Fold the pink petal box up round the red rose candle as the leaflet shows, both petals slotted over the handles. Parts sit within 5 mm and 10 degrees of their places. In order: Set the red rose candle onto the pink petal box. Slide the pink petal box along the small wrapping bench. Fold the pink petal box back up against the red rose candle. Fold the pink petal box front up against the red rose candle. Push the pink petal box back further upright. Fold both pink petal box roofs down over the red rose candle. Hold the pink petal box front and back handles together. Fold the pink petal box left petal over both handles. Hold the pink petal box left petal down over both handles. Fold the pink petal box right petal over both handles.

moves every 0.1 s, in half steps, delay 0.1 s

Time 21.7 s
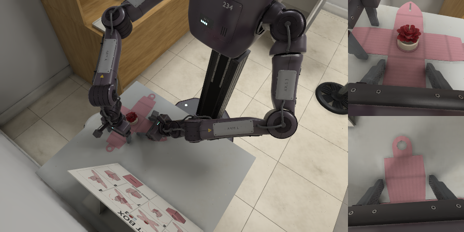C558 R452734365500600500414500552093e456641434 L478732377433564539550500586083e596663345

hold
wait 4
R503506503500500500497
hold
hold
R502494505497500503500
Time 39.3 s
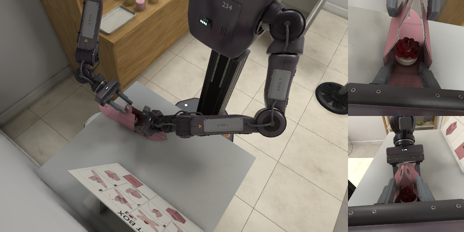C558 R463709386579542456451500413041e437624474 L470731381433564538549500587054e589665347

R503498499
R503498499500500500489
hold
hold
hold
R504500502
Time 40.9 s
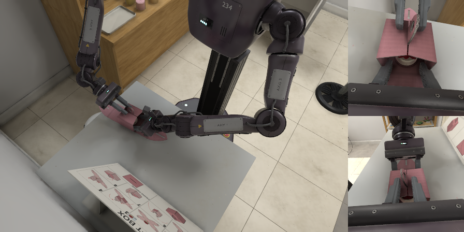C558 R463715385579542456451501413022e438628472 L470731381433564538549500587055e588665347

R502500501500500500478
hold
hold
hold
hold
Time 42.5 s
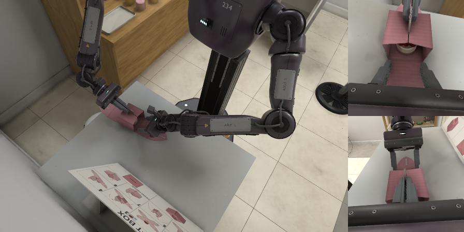C558 R463715385579542456451501413002e438628472 L479729376442574533549500587072e591659342

L522502487481500466517
L519502490482500469500
L518502492482500469500
L513502494481500466500
L510502497481500466500
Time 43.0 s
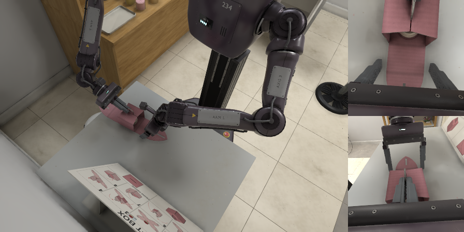C558 R463715385579542456451501413002e438628472 L484730373467593518549500587096e575653342

L507504499482500469500
L504506500482500469500e413468527
L504508502483502472500e414460530
L503506499487500478500e430464530
L504508500493500486500
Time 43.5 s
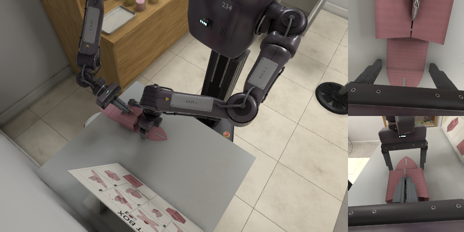C558 R463715385579542456451501413002e438628472 L485732373495600503549500587096e554645349

L504512500496500494500e474488515
L504512500e486490507
L502506501e490492504
L502506501
hold
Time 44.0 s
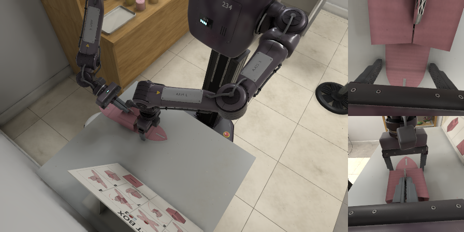C558 R463715386579542456451500413002e438628472 L485734373500600500549500587096e551642350

L502506501500500500484
hold
hold
hold
hold
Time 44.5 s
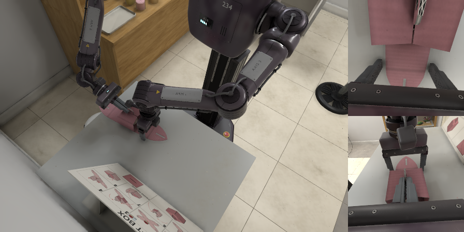C558 R463715385579542456451501413002e438628472 L485734373500600500549500587084e551642351

hold
hold
hold
L501492503504500506500e506490490
L499480502506500511500
L495468502510500519500
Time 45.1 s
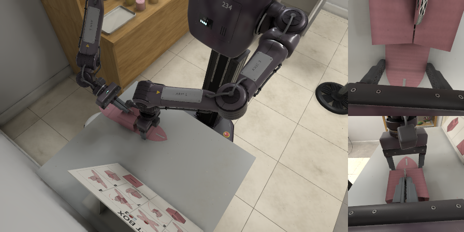C558 R463715385580541456451501413002e438628472 L485733373498600502549500587084e553640348

L491462507515500528500
L485460509516500530500
L482464512517500528500
L477472514515500526500
L477478514514500525500
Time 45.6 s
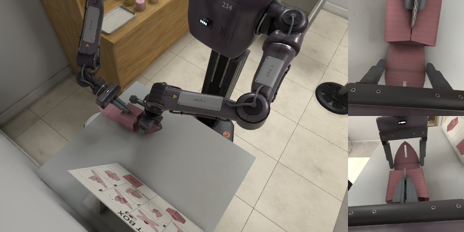C558 R463715386579542456451501413002e438628472 L481723375474596515549500587084e568641340

R504500500500500500500 L482486512510500519500
L493498506507498514500
L504506500509498515500
L515514495511500520510
L521522491514500523503
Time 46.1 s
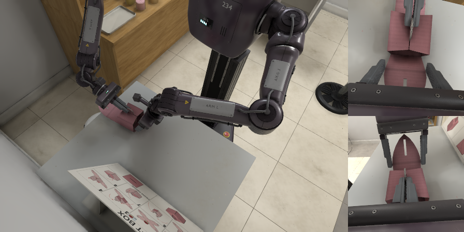C558 R462715386579542456451500413002e438628472 L478721376459588523549500587084e579644337

L521524491515500526515
L515518495510500517500
L507508499504500506500
L502502501
L504502500500498500500
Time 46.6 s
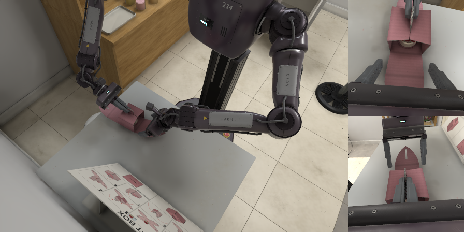C558 R463715385579542456451501413002e438628472 L481724374446579530549500587099e589648337

R502498501 L513502494501498503500
L526506489504500506500
L546510478506500511500
L560514468508500516500
L568516465510500519500
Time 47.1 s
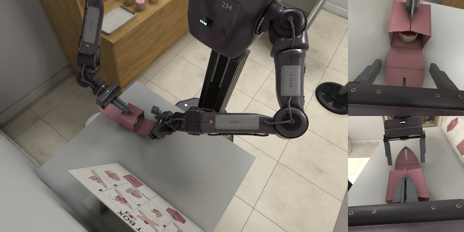C558 R463715385579542456451501413002e438628472 L488726370441574533548500587099e602648336

L566516466510500517472
L549512475508500512500
L530508484503500508500
L514504493
hold
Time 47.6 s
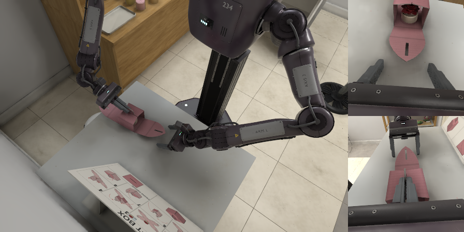C558 R463715385579542456451501413002e438628472 L501730363433565537549500587076e614647338

hold
L501498503500500500460
L501498503502500501460
L502498501500500500466
hold
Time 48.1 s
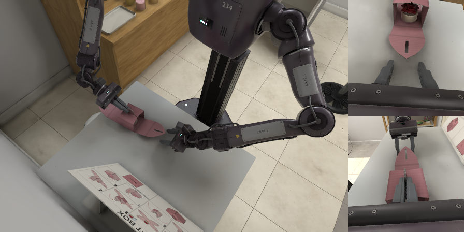C558 R463715385579542456451501413002e438628472 L502730363433564537549500587035e615647338

hold
hold
L499498502
L497488503
L491474505
L482454512
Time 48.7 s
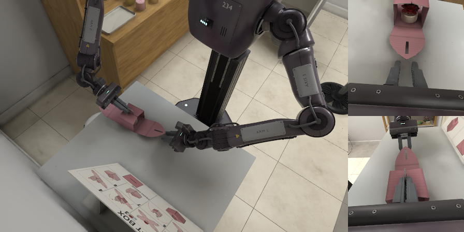C558 R463715385579542456451501413002e438628472 L501728363433565537549500587022e614647338

L474440517
L466434521
L457438526
L449446531
L443456535
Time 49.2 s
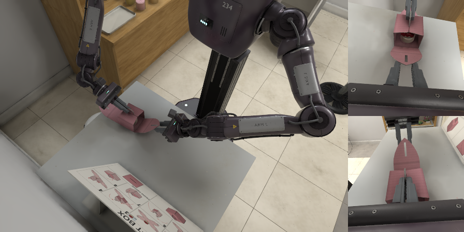C558 R463715385579542456451501413002e438628472 L491712369433565537549500587022e608644336

L439466538
L435474538
L435490538
L436500536
L451510530
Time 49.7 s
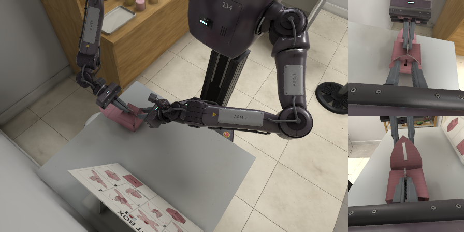C558 R463715385579542456451501413002e438628472 L473706379433565537549500587022e590648336

L468514521
L487510512
hold
hold
hold
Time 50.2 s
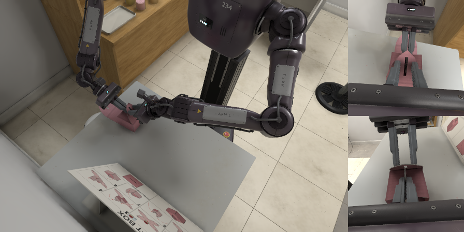C558 R463715385579542456451501413002e438628472 L466708383433565537549500587022e585649338

hold
R503500499
R501500498
L500500500
L499502502
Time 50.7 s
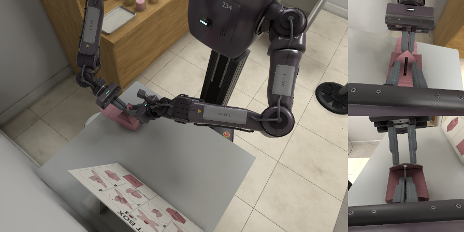C558 R463715385579542456451501413002e438628472 L466708383433565537549500587023e585649338

L497506503501500503500
L495510502
L497508503
R503498499499500502511 L498504504
hold
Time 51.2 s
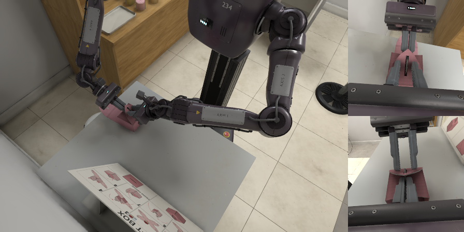C558 R463715385579542456451501413002e438628472 L465710383433564537549500587022e584651339

hold
hold
hold
hold
R501500503502500501540
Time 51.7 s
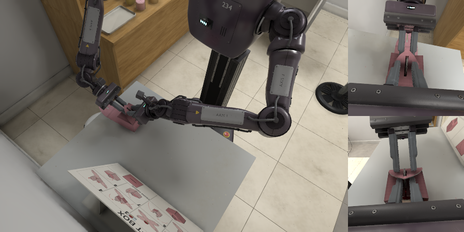C558 R463715385579542456451500413013e438628472 L465710383433564537549500587022e583651339

R493496506502500501540
R482490512500500500540
R468486520501500503540
R460486525504500506540 L502500501
R466494519507500516500 L499506502
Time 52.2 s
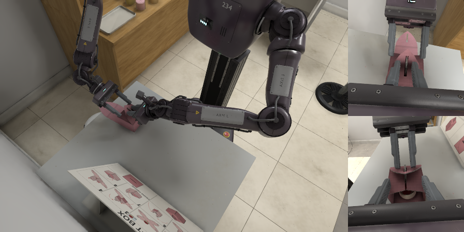C558 R457713388579544456451501413078e437625474 L465711383433564537549500587022e583651339

R477506514514500525500e498468495 L497512503
R485514509518500529500e501472492 L497518503
R488516508519500534500e499474491 L499520502
R488518508519498534500e499480487 L502516501
R487516510519498534500e502486486 L502510501e490496503
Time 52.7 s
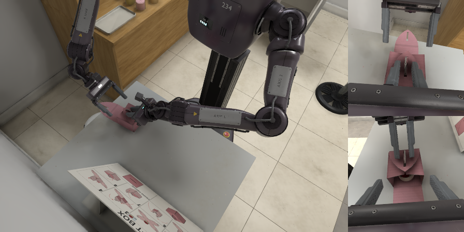C558 R451716391564568464451500413096e437617473 L464715384433564538549500587022e582653340

R487516510519500534500e502484484 L504504502
R485516509519500534500e502486479 L504496500
R487518510519498534500e503496477 L513496494501500503500
R486514507519498534500e502498475 L516496492502500505500
R488514508521500534500e505496465 L516498493
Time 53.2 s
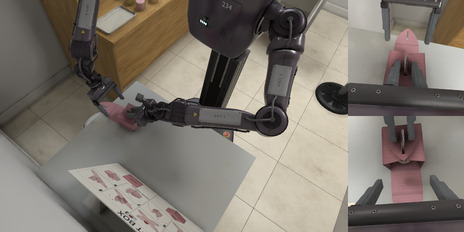C558 R446721394539589478452500413096e437614469 L465715383432563538549500587022e584652339

R488512508519500534500 L511498494501500503478
R488518508517500533500e508500460 L507498499
R491524507518500531500e510514454
R500532504517500528500
R504536500512500524500
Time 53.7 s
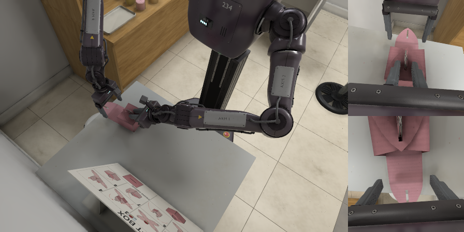C558 R443727396510599495451501413096e439614459 L467715382431561538549500587020e586652339

R505532498507500516500
R504524502504500506500
R503516503
R502508501
R502506501500500500485
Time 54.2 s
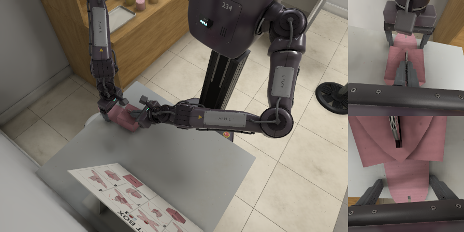C558 R443734396500600500451500413096e441617454 L467715382431561539549500587002e586652339

hold
hold
hold
hold
hold
R504492502498502495497
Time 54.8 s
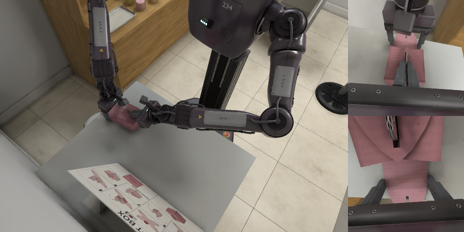C558 R443734395500600500451500413083e441617454 L467715383431561539549500587002e586652339

R506478500494504489500
R510464497489504480500
R515458495485502474500
R521458491481500473500
R524460488481498473500
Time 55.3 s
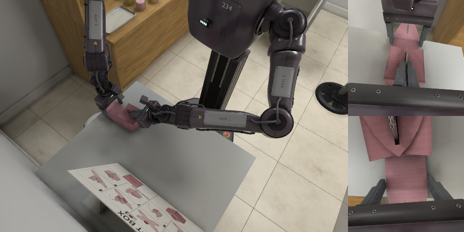C558 R445727394516598492448501414084e438615464 L467715383431561539549500587002e586652339

R525468486483496474500
R527476487484496476500
R520484493488498482500
R512490496492498488500
R500500504490496487500
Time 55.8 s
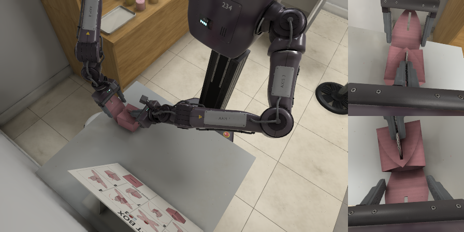C558 R450721391535591480448501415083e437617470 L467714383431561539549500587002e586652339

R490510509488496482503
R486518514484498476500
R486520514483498474515
R492514510488500482500
hold
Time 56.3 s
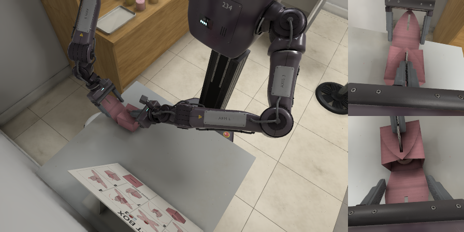C558 R446724394553579470450501414096e437623473 L467715382431561539549500587002e586652339

hold
R501498503
R493502508498500499500
R480506513496500494500
R462510525494500489500
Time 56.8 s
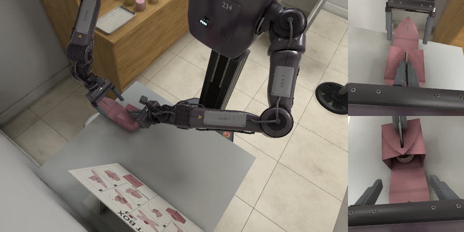C558 R445725395554578468449500414098e437624474 L467715382431561539549500587002e586652339

R445514534491500485500
R437518537490500483500
R440518536492500484472
R456512528494500489500
R475504518496500494500
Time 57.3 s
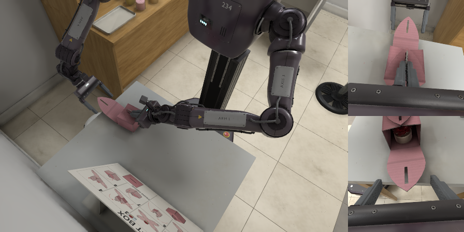C558 R429729404565566463449501414098e439632469 L467715382431561539549500587002e586652339

R492500510497500497500
hold
hold
hold
R503498499500500500460
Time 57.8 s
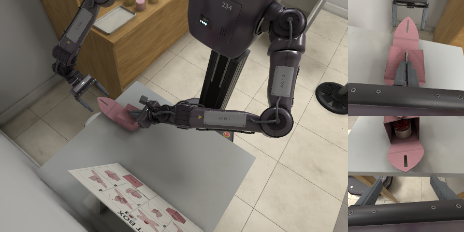C558 R427730405566564461450500414084e439633468 L467715382431561539549500587002e586652339

R502498501500500500460
R504498502500500500460
hold
hold
R504496500
